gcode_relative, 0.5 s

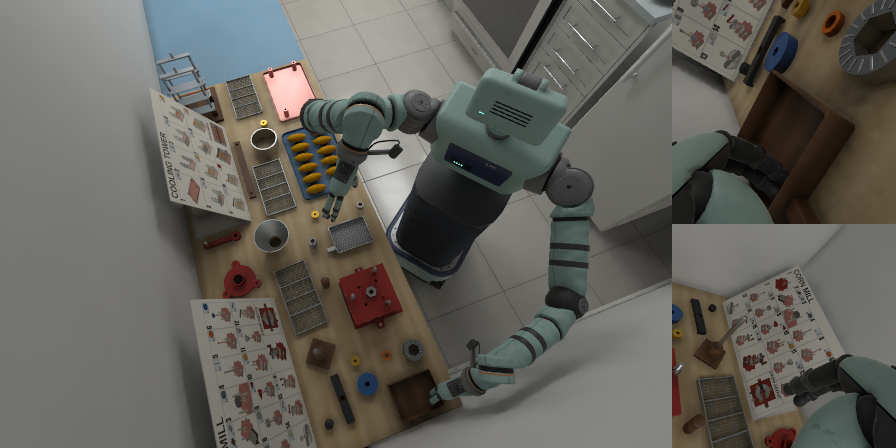R 517 -217 358, 0 0 -100, 100 0 0, 81, tips 13 -10 103, 18 89 104, 3 90 105. L 719 235 20, 15 20 -97, -80 60 0, 46, tips 13 -10 105, 18 -69 106, 4 -69 105. Base. Camera 805 -24 1047, -31 -23 -92, -55 83 -3

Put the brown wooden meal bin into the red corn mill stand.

T2 G91 G1 X-0.4 Y0.1 Z-1.7 A0.0 B0.0 C0.0 S38.7
T2 M100 (thumb) -0.1 -5.8 -0.2
T2 M100 (index) -0.3 3.8 0.0
T2 M100 (middle) 0.0 4.8 0.0
